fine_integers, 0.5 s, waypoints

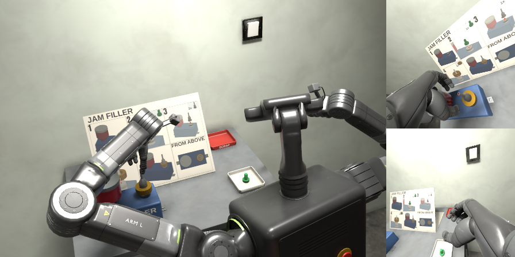R 413 -216 250, 34 69 -64, 94 -30 17, 32, tips 15 23 124, 21 70 125, 4 71 125, -12 71 122, -28 73 109. L 488 238 209, 1 6 -100, -99 -13 -2, 44, tips 14 -18 125, 24 -76 126, 6 -77 126, -10 -41 66, -21 -39 59. Base. Camera -510 521 955, 77 -37 -53, -47 -88 -7
41288,-21641,25016,-20004,-15767,-10812,3220,1502,2322,12447,2099,7034,12539,403,7051,12492,-1243,7088,12173,-2759,7278,10928,48751,23848,20859,-23195,20410,544,4377,1442,-1766,12468,2392,-7625,12550,605,-7659,12551,-998,-4055,6602,-2118,-3930,5918,0,0,0

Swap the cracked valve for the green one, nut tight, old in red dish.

41311,-21576,25017,-20003,-15769,-10808,3241,1512,2324,12450,2095,7027,12540,405,7096,12517,-1246,7080,12177,-2753,7262,10927,49476,23140,13873,-19652,24415,-63,4396,1454,-1744,12470,2390,-7633,12548,603,-7667,12547,-1000,-4055,6616,-2089,-3934,5921,5,5,1
